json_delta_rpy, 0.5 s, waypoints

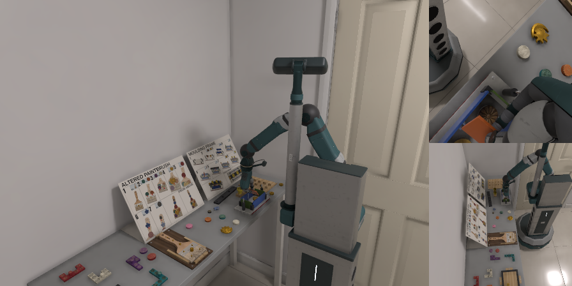R 29 437 99, 60 3 -80, -80 4 -60, 0, tips 15 39 124, 16 53 125, 7 45 63. Base. Camera -1192 -305 870, 74 59 -33, 62 -79 -3

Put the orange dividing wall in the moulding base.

{"arm": {"position": {"x": -0.9, "y": 0.5, "z": -9.4}, "rotation": {"roll": 0.5, "pitch": 0.0, "yaw": -0.1}, "thumb": {"thumb_x": 0.5, "thumb_y": 7.5, "thumb_z": -2.6}, "index": {"index_x": 1.9, "index_y": -8.5, "index_z": -3.1}, "middle": {"middle_x": 0.0, "middle_y": 0.0, "middle_z": -0.2}}, "base": {"forward": 0.1, "left": 0.0, "turn_left": 0.0}}
